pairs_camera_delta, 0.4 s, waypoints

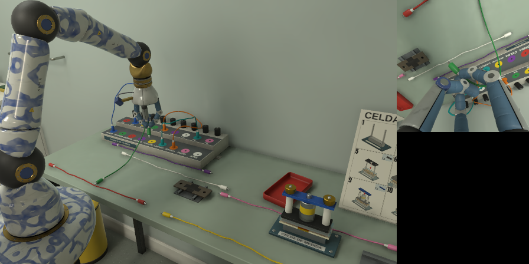R -172 -25 1127, 5 86 51, -2 -51 86, 8, tips 0 21 117, 7 -4 139, -7 -3 139. Base. Camera 626, -5 -91 -41

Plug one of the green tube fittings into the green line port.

position x=-55 y=-34 z=+82 rotation rx=+12.8 ry=+11.9 rz=+4.4 grip=+5 thumb thumb_x=+0 thumb_y=+0 thumb_z=+0 index index_x=-17 index_y=-1 index_z=-11 middle middle_x=+17 middle_y=-1 middle_z=-11 | base forward=+0 left=+0 turn_left=+0.0
